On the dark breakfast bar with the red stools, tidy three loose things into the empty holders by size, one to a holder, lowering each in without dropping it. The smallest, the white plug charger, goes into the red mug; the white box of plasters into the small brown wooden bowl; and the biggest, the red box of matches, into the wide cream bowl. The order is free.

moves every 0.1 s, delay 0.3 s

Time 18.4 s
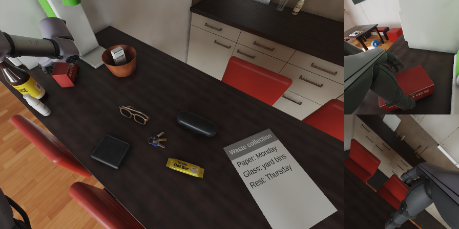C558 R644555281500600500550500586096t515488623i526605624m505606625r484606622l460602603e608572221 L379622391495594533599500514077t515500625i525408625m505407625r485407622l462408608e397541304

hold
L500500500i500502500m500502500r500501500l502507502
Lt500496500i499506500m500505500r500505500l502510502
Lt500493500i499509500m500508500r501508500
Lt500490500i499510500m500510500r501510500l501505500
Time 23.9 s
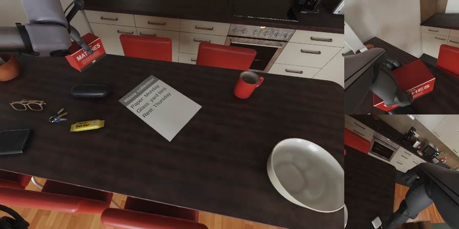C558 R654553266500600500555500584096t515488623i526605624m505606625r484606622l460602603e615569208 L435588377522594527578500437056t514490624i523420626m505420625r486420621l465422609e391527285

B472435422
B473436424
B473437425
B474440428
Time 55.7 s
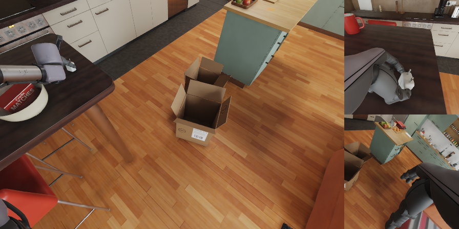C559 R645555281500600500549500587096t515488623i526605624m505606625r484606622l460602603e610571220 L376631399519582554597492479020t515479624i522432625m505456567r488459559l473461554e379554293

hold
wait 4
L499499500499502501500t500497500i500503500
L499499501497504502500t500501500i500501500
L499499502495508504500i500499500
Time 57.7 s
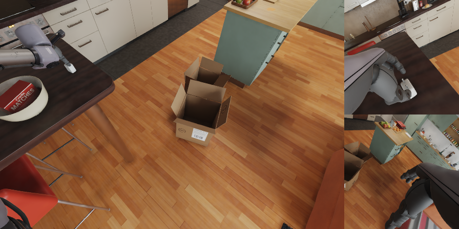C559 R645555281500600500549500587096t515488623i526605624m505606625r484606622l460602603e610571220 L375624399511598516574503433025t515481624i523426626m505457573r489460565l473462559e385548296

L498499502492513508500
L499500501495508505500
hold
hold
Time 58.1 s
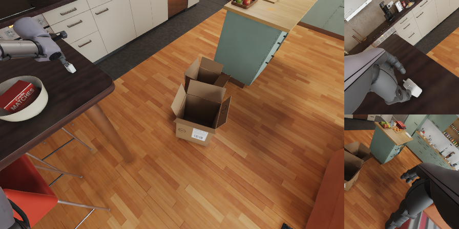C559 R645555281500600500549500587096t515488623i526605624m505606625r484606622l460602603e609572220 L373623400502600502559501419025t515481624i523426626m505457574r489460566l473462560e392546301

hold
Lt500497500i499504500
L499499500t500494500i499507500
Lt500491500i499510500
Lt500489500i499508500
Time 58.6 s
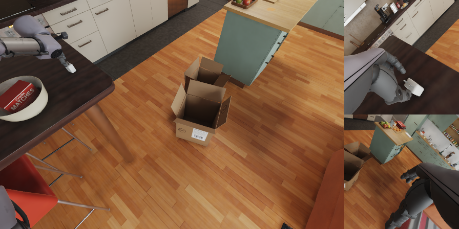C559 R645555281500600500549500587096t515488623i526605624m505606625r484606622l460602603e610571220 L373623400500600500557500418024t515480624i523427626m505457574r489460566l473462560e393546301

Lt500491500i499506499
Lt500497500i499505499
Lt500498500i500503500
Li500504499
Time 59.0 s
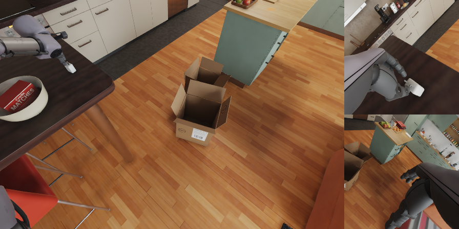C559 R645555281500600500549500587096t515488623i526605624m505606625r484606622l460602603e610571220 L373623400500600500557500418007t515469624i522437626m505457574r489460566l473462560e393546301

Lt500501500i500500501
Lt500499500i500501500
Lt501495499i500504499m500500499r500500499l500500499
Lt500499500i500501500m500500501r500499500l500501500
Li500498500m500500501r500500501
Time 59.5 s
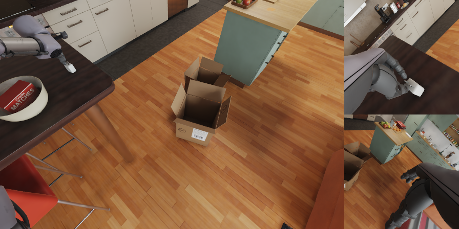C559 R645555281500600500549500587096t515488623i526605624m505606625r484606622l460602603e610571220 L373623400500600500557500418005t515468624i522441626m505457574r489460566l473462560e393546301

Li500497501r500500501
hold
Ll500499500
Lm500500499
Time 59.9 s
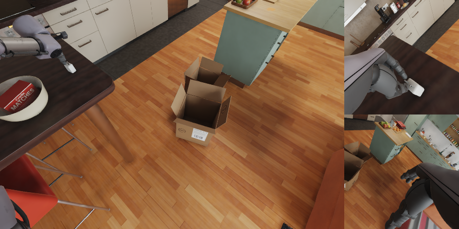C559 R645555281500600500549500587096t515488623i526605624m505606625r484606622l460602603e610571220 L373623400500600500557500418004t515467624i522440626m505457574r489460566l473462560e393546301

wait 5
Lt500497500i500504500
L501501500t500496500i499506500
Lt500496500i499506499
Lt500496500i499507499
Lt500496500
Lt500499500i500501500
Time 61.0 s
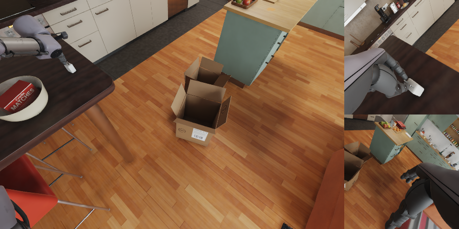C559 R645555281500600500549500587096t515488623i526605624m505606625r484606622l460602603e610571220 L373623400500600500557500418000t515463624i521445626m505457574r489460566l473462560e393546301

Lt501496498i500503498m500500499r500500498l500500499
Lm500500497r500500497l500500497
Lt501494498i500506498r500500497
Lt501495499m500500497r500500497l500500498
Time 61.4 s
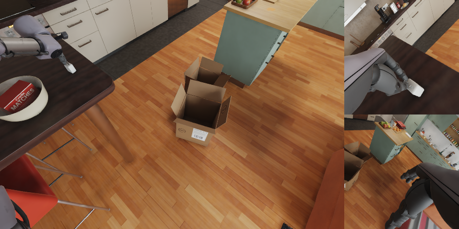C559 R645555281500600500549500587096t515488623i526605624m505606625r484606622l460602603e610571220 L373623400500600500557500418000t515462624i521447626m505457574r489460566l473462559e393546301

Lm500500497l500499498
Lr500499498
hold
hold
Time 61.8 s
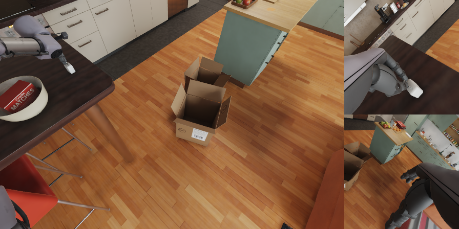C559 R645555281500600500549500587096t515488623i526605624m505606625r484606622l460602603e610571220 L373623400500600500557500418000t515462624i521448625m505456570r489460562l473462556e393546301

hold
hold
L499493499t501493498i499506498m500500499r500500499l500500499
L498487499i499507498m500499498r500500498
L497481500r500499498l500500498
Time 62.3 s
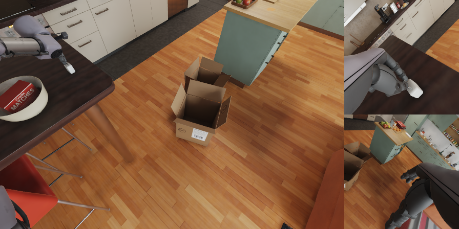C559 R645555281500600500549500587096t515488623i526605624m505606625r484606622l460602603e610571220 L373623400500600500557500418000t515462624i521448626m505456569r488459561l473461555e393546301

L495477499500501500500t502493498m500500498
L491472498500502500500
L487470497499502500500
L484470496499502500500
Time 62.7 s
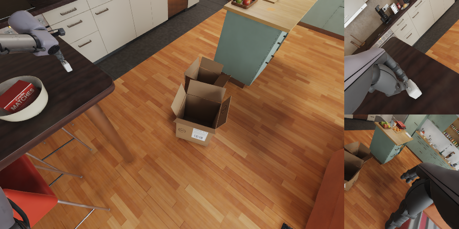C559 R645555281500600500549500587096t515488623i526605624m505606625r484606622l460602603e610571220 L372617399500600500557500418000t514461624i521448626m505456567r488458559l473461554e391543299

L484473496500503500500
L485478496500503500500
L487480497500502500500
L489484498
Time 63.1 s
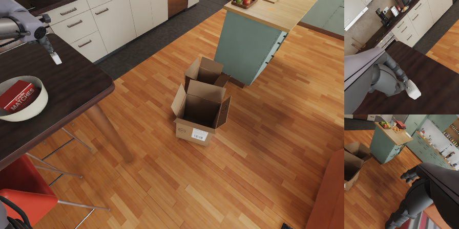C559 R645555281500600500549500587096t515488623i526605624m505606625r484606622l460602603e610571220 L366604398500600500554500416000t514461624i521448626m505456566r488458559l473461553e388540295

L491487498500501500500
L495492499
hold
hold
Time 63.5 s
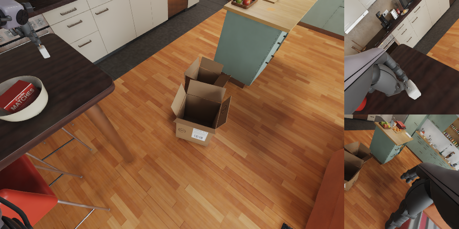C559 R645555281500600500549500587096t515488623i526605624m505606625r484606622l460602603e610572220 L361597397500600500552500414000t514461624i521448626m505456566r488458559l473461553e387539294

hold
Lt503494499i499508497r500500499 B500501501
B501508508
B504521520
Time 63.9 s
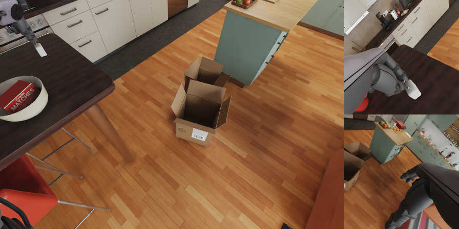C559 R645555281500600500549500587096t515488623i526605624m505606625r484606622l460602603e609571220 L360595397500600500551500414000t514461624i521448626m505456566r488458559l473461553e387539294

B507536535
B508548546
B509556554
B509557556
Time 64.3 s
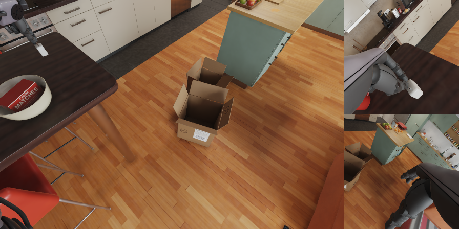C558 R639555292500600500546500589096t515488623i526605624m505606625r484606622l460602603e603571234 L351595398500600500554500416000t515462625i521449626m505456566r488458558l473461553e377539296

B509556554
B508551550
B507541540
B505529528
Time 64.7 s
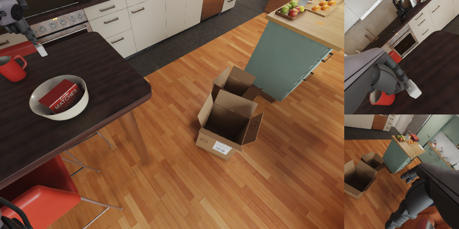C558 R637557290500600500546500589096t515488623i526605624m505606625r484606622l460602603e601573233 L348597395500600500554500416000t515462625i521449626m505456566r488458558l473461553e374541293

B502514514
hold
hold
hold
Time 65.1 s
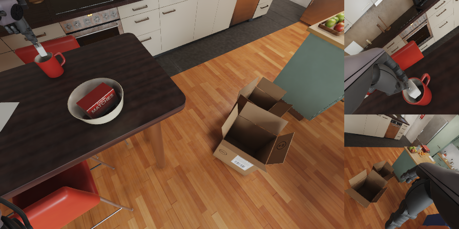C558 R647553287500600500548500588096t515488623i526605624m505606625r484606622l460602603e613569226 L361592398500600500552500415000t515462625i521449626m505456566r488458558l473461553e389536295

hold
hold
L499509500
L498519499
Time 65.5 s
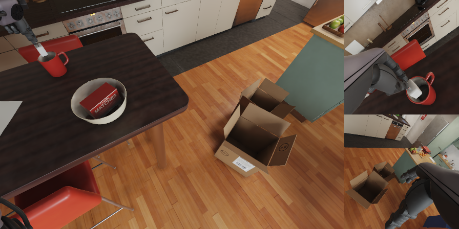C558 R646554285500600500550500587096t515488623i526605624m505606625r484606622l460602603e610570225 L362594403500600500551500414000t515462625i521449626m505456566r488458558l473461553e388537300

L499527499
L500531500
L501533501
L501531501
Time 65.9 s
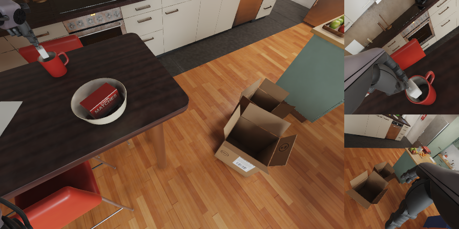C558 R646554285500600500550500587096t515488623i526605624m505606625r484606622l460602603e610570225 L361599402500600500551500414000t515462625i521449626m505456566r488458558l473461553e386540300

L501526501
L501521500
L500517500
L500512500
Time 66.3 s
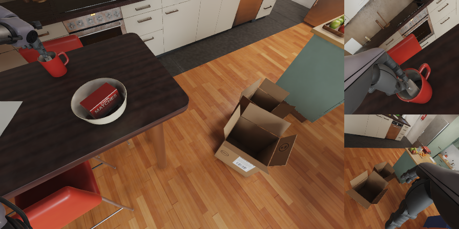C558 R646554285500600500550500587096t515488623i526605624m505606625r484606622l460602603e610570225 L362613403500600500551500414000t515462625i521449626m505456566r488458558l473461553e386545302

L500505501
L500502500
hold
hold
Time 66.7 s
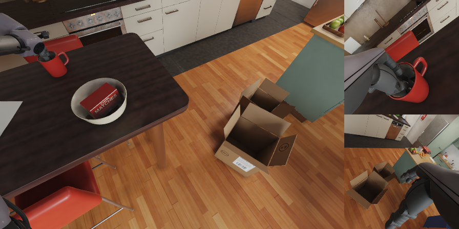C558 R646554285500600500550500587096t515488623i526605624m505606625r484606622l460602603e610570225 L362619403500600500551500414000t515462625i521449626m505456566r488458558l473461553e387547303

hold
hold
hold
L501500500
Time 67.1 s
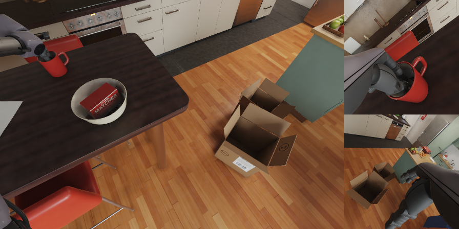C558 R646554285500600500550500587096t515488623i526605624m505606625r484606622l460602603e610570225 L362619403500600500551500414000t515462625i521449626m505456566r488458558l473461553e387547303

hold
hold
hold
L500500500500499500500t502496499i500503499
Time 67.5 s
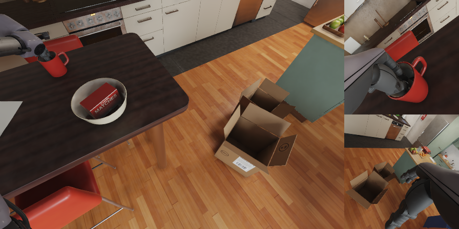C558 R646554285500600500550500587096t515488623i526605624m505606625r484606622l460602603e610570225 L362619403500600500551500414000t515462625i521449626m505456566r488458558l473461553e387547303

L500499500500498500500t501500500i500501500
Lt500501500i500499500
hold
L500497500t500501500i500499500
